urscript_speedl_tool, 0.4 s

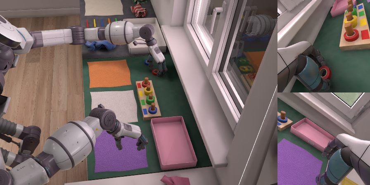R 8 1156 865, 0 100 0, 99 0 16, 62, tips 21 17 153, 30 99 154, 6 99 155. L 160 1267 1530, 0 100 0, -70 0 71, 44, tips 22 -25 153, 30 -90 155, 6 -90 155. Base. Camera 1287, 3 69 72, 100 -4 0

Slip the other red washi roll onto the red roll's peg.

speedl(in_tool([0.000, 0.000, 0.000, 0.00, 0.00, 0.00]), a=5) # right
rq_move(122) # right
set_thumb([0.000, 0.000, 0.000]) # right
set_index([0.000, 0.000, 0.000]) # right
set_middle([0.000, 0.000, 0.000]) # right
speedl(in_tool([0.000, 0.000, 0.000, 0.00, 0.00, 0.00]), a=5) # left
rq_move(197) # left
set_thumb([0.000, -0.006, -0.002]) # left
set_index([0.000, 0.005, -0.002]) # left
set_middle([0.000, 0.005, -0.002]) # left
set_base([0.000, 0.000, 0.000])
